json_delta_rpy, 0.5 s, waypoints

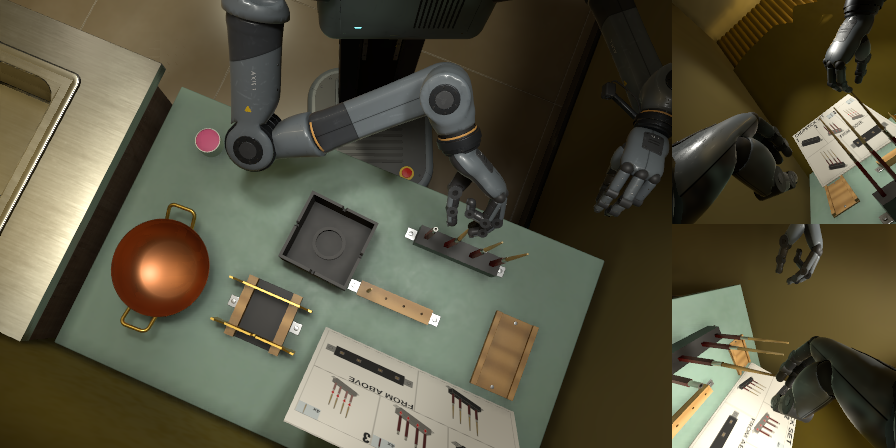R 447 98 276, 72 -26 -65, 36 93 4, 19, tips 16 29 124, 25 64 124, 6 65 124, -13 40 67. L 403 353 234, 69 -32 -65, -59 27 -76, 20, tips 17 -28 123, 25 -66 125, 6 -65 125, -13 -40 67. Base. Camera 594 -114 1159, -16 0 -99, 0 100 0

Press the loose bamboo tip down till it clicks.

{"right": {"position": {"x": 2.8, "y": -0.8, "z": -9.4}, "rotation": {"roll": -1.1, "pitch": 0.8, "yaw": -0.1}, "grip": 0.23, "thumb": {"thumb_x": 0.1, "thumb_y": 0.1, "thumb_z": 0.0}, "index": {"index_x": 1.0, "index_y": 8.0, "index_z": 2.0}, "middle": {"middle_x": 0.0, "middle_y": 0.1, "middle_z": 0.0}, "ring": {"ring_x": -0.2, "ring_y": 0.5, "ring_z": -0.4}}, "left": {"position": {"x": 1.8, "y": 0.5, "z": -0.7}, "rotation": {"roll": 0.0, "pitch": 0.1, "yaw": 0.0}, "thumb": {"thumb_x": -0.1, "thumb_y": -0.1, "thumb_z": 0.0}, "index": {"index_x": 0.2, "index_y": -0.2, "index_z": -0.1}, "middle": {"middle_x": 0.0, "middle_y": -0.1, "middle_z": 0.0}, "ring": {"ring_x": -0.2, "ring_y": -0.1, "ring_z": -0.5}}, "base": {"forward": 0.2, "left": 0.0, "turn_left": 0.0}}
